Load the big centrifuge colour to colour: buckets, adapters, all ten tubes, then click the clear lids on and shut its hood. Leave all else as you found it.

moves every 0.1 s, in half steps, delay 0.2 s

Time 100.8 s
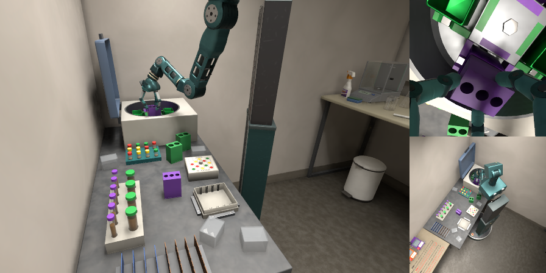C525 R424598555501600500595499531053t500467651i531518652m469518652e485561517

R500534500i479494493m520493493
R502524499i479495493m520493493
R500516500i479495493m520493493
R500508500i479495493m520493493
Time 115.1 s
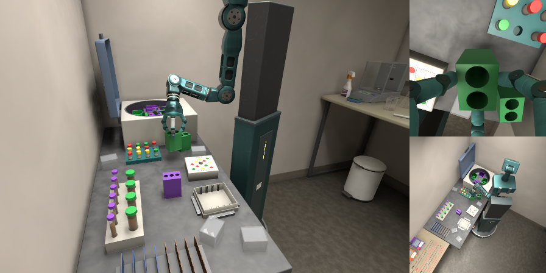C525 R460610504499600499497501600054t500464652i531518652m470517652e523569529

R483404567498564501500
R482416569499564503500
R481428572499564503500
R479446577499564503500
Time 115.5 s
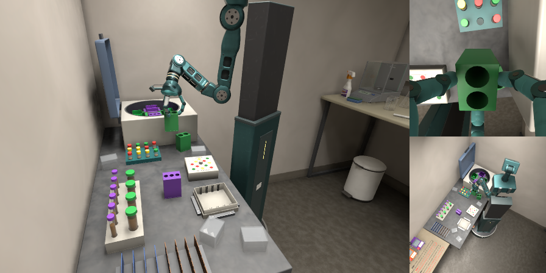C525 R456588516498600499538502592054t500464652i531518652m470517652e518569529

R476460587499562503500
R476472602500562500500
R476480615500564496500
R476484624502564493500
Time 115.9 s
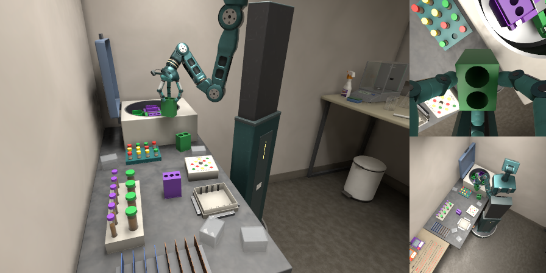C525 R451576535496600498578505562054t500464652i531518652m470517652e509567535

R475486628502564493500t500513496i484489494m514491495
R476494625500562496500i484489494
R476504619501558497500i484489494
R480514602502550499500i484489494
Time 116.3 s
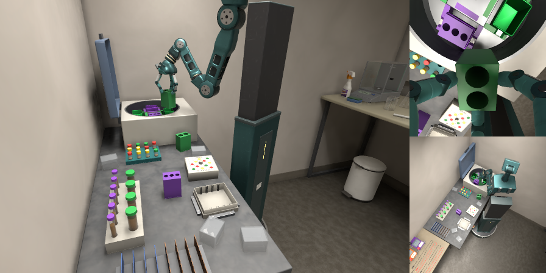C525 R446572561499600499598501520054t500464652i531518652m470517652e501564544

R483524582503542501500i484489494
R486540557503530501500i484489494
R490548534502518499500i484489494
R495546515502508499500i484489494
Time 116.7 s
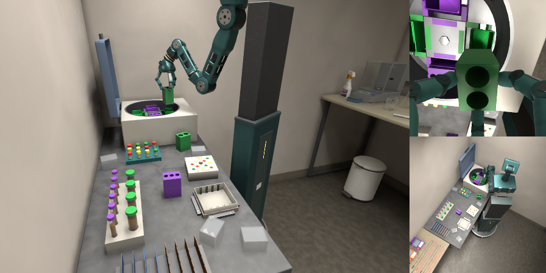C525 R442575579499600498599500489054t500464652i531518652m470517652e499562549

R500534504i484489494
R500518500i484489494
Ri484489494
Ri484489494
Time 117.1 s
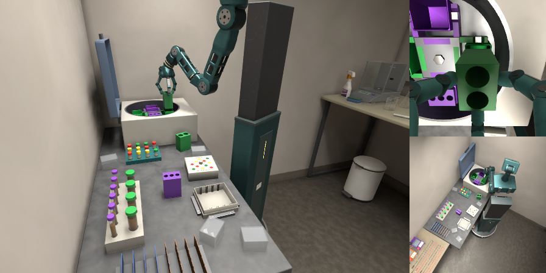C525 R441584584500600499598500480054t500464652i531518652m470517652e501563547

Ri484489494
R500500500i484488494
R502506499503500501500i484488494
R504510499504498500500i485488494
R503512497504498500500i485488494
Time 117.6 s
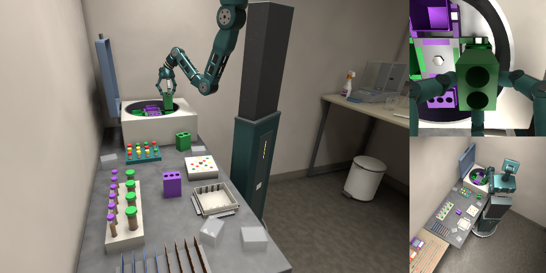C525 R441585584499600500598501480054t500464652i531518652m470517652e502564547

R499512498i485488494
R500516500i485488494
R500518500i485488494m514491495
R500526500i485488494m514491495
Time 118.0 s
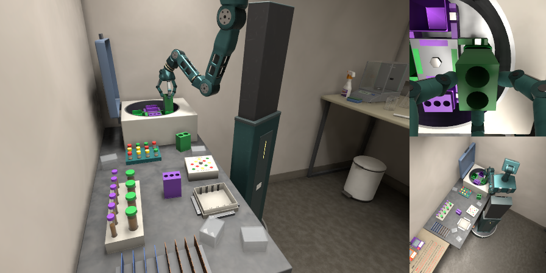C525 R441587584499600502598501481054t500464652i531518652m470517652e503565545

R500534500i485488494m514491495
R500544500i485488494
R501548497i485488494
R499548498i485488494
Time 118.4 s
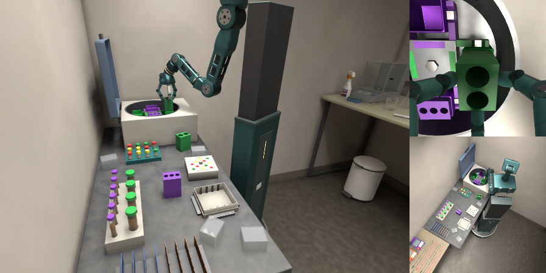C525 R441595584499600502598501481054t500464652i531518652m470517652e506566543

R500546500i485488494
R500540500i485488494
R500532500i485488494
R500522500i485488494
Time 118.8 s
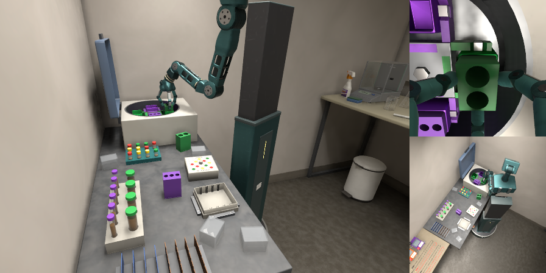C525 R441604584499600501598501481054t500464652i531518652m470517652e509566541

R500514500i485488494
Ri485488494
R499506498i485488494
Ri485488495
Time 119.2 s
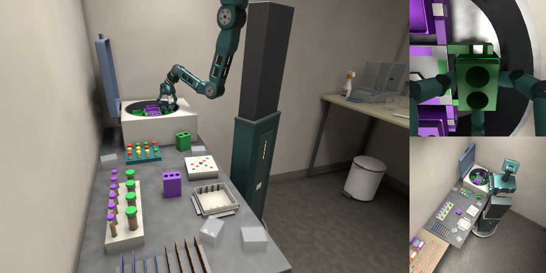C525 R441607584499600502598502481054t500464652i531518652m470517652e510567541

Ri485488495
R498500501500500500500i485487495
Ri485487495
Ri485487495
Ri485487494
R500500500500500500500i485487494
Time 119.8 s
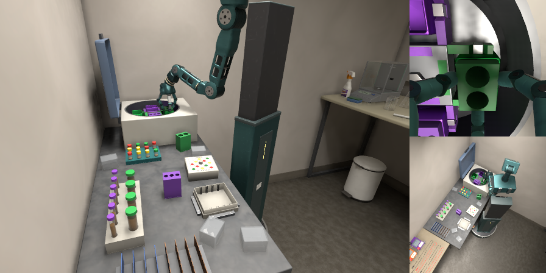C525 R441607584499600503598501480054t500464652i531518652m470517652e510567540

Ri486487494
Ri485487494
Ri486487495
Ri486488495m513492496
Rt500506498i493494498m506496498
Rt500499500i499500500m500500501
Ri501500500m499500500
Rt500499500i501501500m499501500
Rt500498500i502501500m498501500
Rt500497500i502501500m497502500
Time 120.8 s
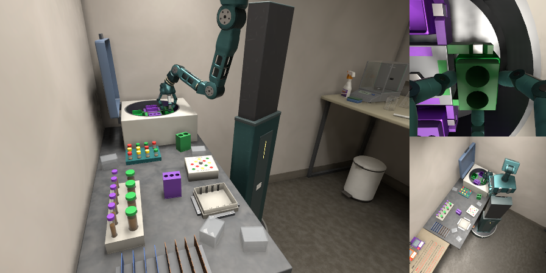C525 R441607584499600503598501480058t500462652i532519653m469518652e510567540

Rt500497500i503502500
R500500500t500499500m497502500
Rt500499500
hold
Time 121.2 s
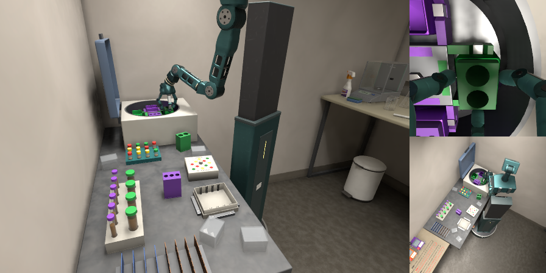C525 R441607584499600503598501480064t500459652i535520653m466520652e510567540

R500494500498500501500
R500484500
R501466497498498501500
R502446493500496500500m499501500
R503440481500490500500t500494500i506503500m494503500
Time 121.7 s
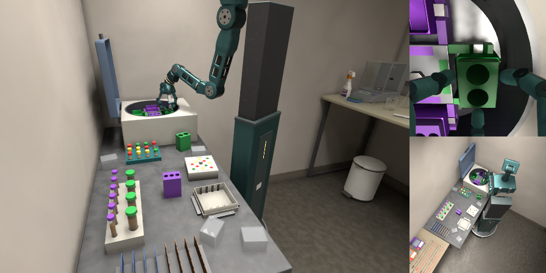C525 R441606584499600502598501480066t500458652i536521653m464521652e509567541

R507446463499478498500t500488500i510506500m490506500
R509462441499464498500
R512480420499454498500
R516494404500444500500
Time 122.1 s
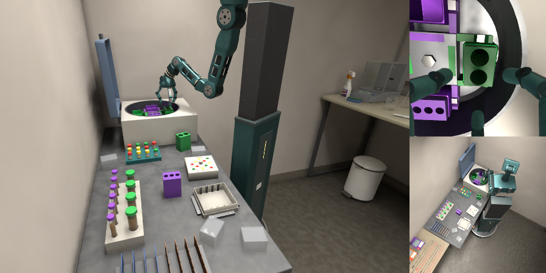C525 R442595580499600502599502488078t500452652i541524653m459523652e508566541

R519502391499436498500
R518508383499432498500
R518512381499430498500
R518512381497430499500
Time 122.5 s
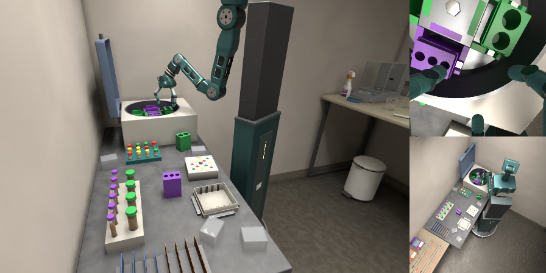C525 R446593558499600502594500533089t500447652i546526653m455526652e514568534

R518512381497430499500
R518512381497430499500
R520514381499430498500
R520514381499430498500
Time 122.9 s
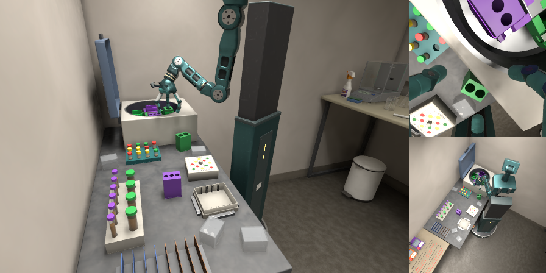C525 R449595536499600502572500570089t500447652i546526653m454526652e518569531

R519514379497430499500
R518512381497430499500
R518514381497432499500
R517514379497430499500
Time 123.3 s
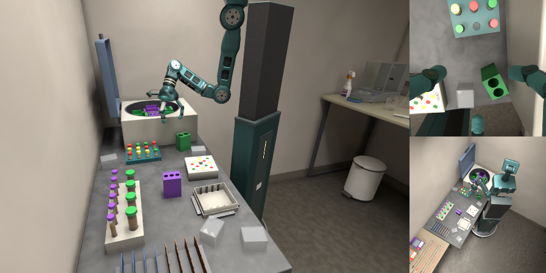C525 R453597512499600502529499596089t500447652i546526653m454526652e518569529

R517514379497430499500
R517512379497430499500
R516512378497430499500
R517514379499430498500
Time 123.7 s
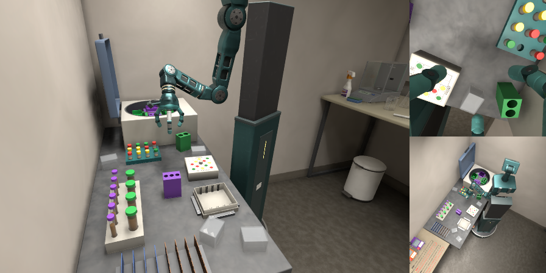C525 R458600487499600501479499598089t500446652i546526653m454526652e512568524

R515514380500432500500
R515516380498432501500
R516520382497432499500
R515528391499438498500
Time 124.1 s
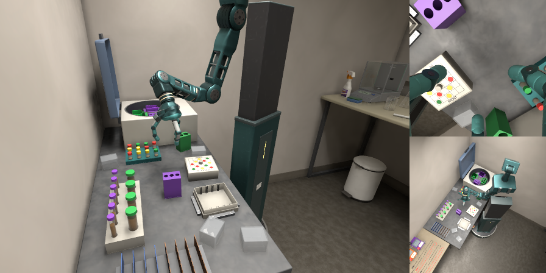C525 R461603463499600501435499576089t500446652i546526653m454526652e502564512

R513534407499446498500
R512544433497460499500
R508554460498474501500
R503554481498488501500
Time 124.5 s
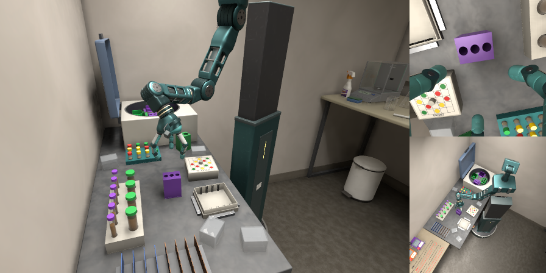C525 R465609440500600501408499540089t500446652i546526653m454526652e494555495

R500542494498496501500
R500526500
R500510500
hold
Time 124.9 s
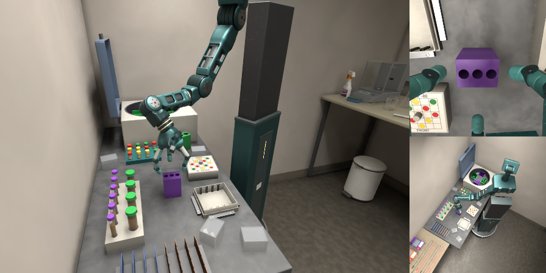C525 R466620434499600500404500528089t500446652i546526653m454526652e491551489

hold
R500500500
R500508500
R501516502
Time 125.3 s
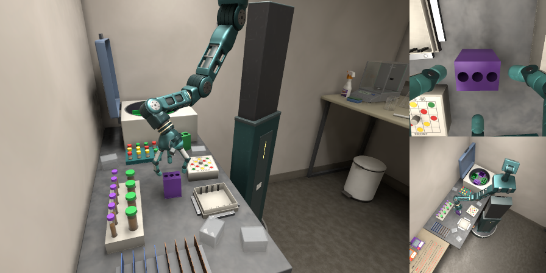C525 R466620434499600499404500528089t500446652i546526653m454526652e491551489

R501526502
R500530500501500497500
R500528500
R500522500500500500500t500503500i498499500m503499500
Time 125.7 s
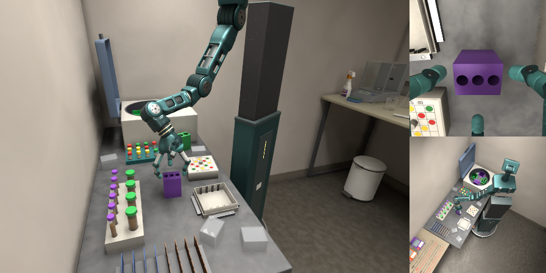C525 R466624434500600500404500528089t500446652i546526653m454526652e491551489

Rt500505500i496498500m504497500
Rt500505500
Rt500505500i496498500m504498500
Rt500505500i496497500m504498500
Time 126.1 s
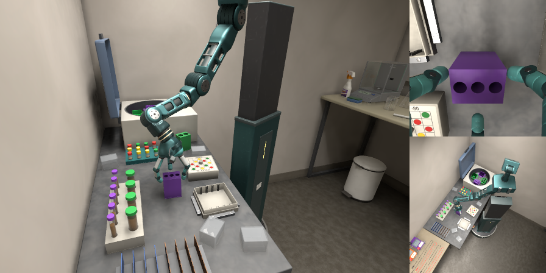C525 R466628434500600500404500528082t500451652i543525653m458524652e489549487

Rt500501500i499500500m504498500
Rt500499500m504498500
Rm504498500
Rm504498500
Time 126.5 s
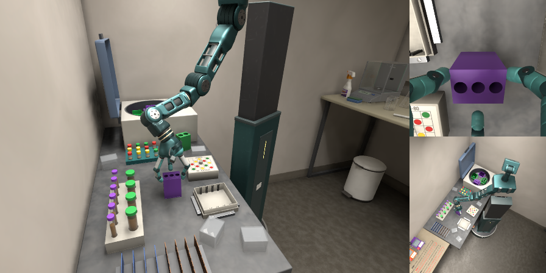C525 R466628434500600500404500528077t500452652i542524653m461522652e489549487

Rm504498500
Rm504498500
Rm504497500
Rm504497500
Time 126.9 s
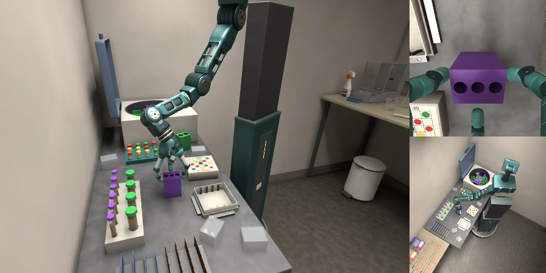C525 R466628434500600500404500528074t500452652i542524653m466520652e489549487

Rm504497500
Rm504498500
Rm504498500
Rm504498500
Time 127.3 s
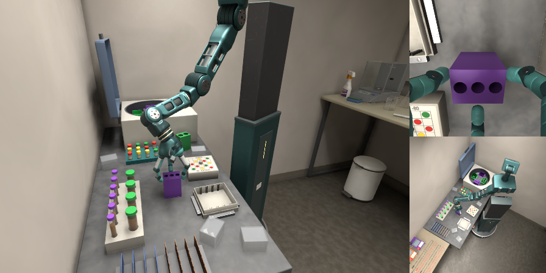C525 R466628434500600500404500528071t500452652i542524653m471517652e489549487

Rm504498500
Rm504498500
Rm504498500
Rm504498500
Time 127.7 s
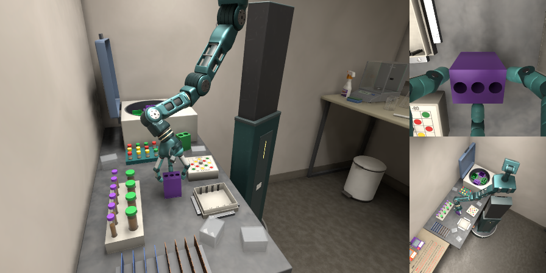C525 R466628434500600500404500528067t500452652i542524653m475514652e489549487

Rm504498500
Rt500501500m501499500
Rt500506499i492496499m507496497
Rt500512498i486492497m512493494
Rt500515498i482489496m516491492
R500500500
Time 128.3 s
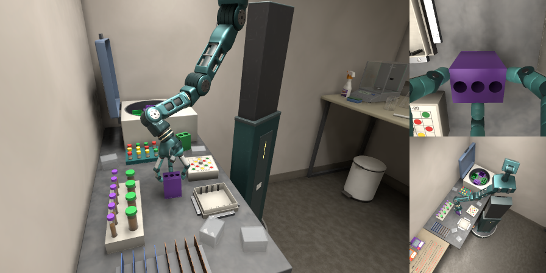C525 R466628434500600500404500528062t500453652i541524653m480512652e489549487

Rt500513498
hold
hold
Rm514492493
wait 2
R500490500
R500478500
R499458503500502500500
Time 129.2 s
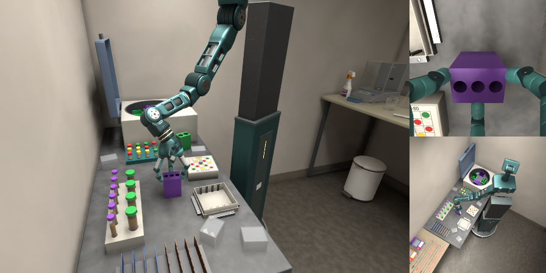C525 R466628434500600500404500528060t500454652i540523652m481511652e489549487

R498440507500506500500
R492428523500514500500
R485424543500526500500
R476424570500544500500
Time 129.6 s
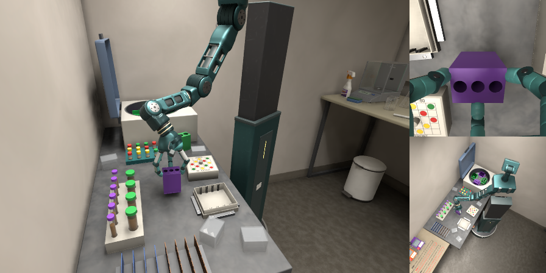C525 R466620435500600500405500530060t500454652i540523652m481511652e491552490

R470428587500558500500
R465436596500564500500
R462442599500566500500
R462448599500568500500
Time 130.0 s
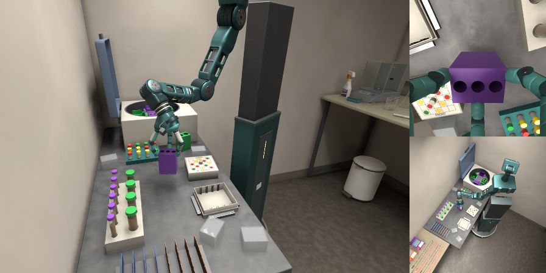C525 R461605447500600500417500556060t500454652i540523652m481511652e495559501

R462452601501568502500
R461456603501568502500
R461458608502568499500
R461460614502568499500
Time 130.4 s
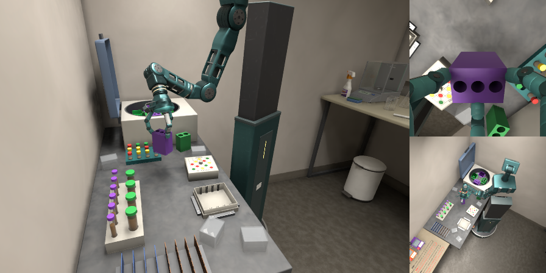C525 R453594468499600499452501588060t500454652i540523652m481511652e498563514

R460462617502566499500
R459464619500566500500
R460464621500566500500m513493494
R461464625503566501500
